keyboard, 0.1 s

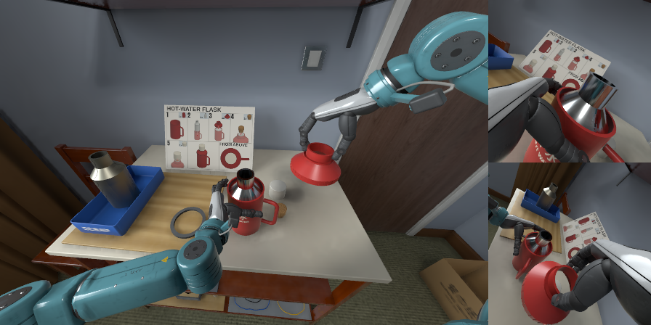R 175 204 315, 0 100 0, -79 0 61, 50, tips 15 14 124, 21 79 125, 4 78 126. L -3 374 324, 71 35 61, 65 2 -76, 96, tips 15 31 112, 21 -124 112, 4 -124 113. Base. Head -20 37. Camera 511, 0 61 79, 100 0 0

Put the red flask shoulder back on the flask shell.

R> x15 L> f6 l1
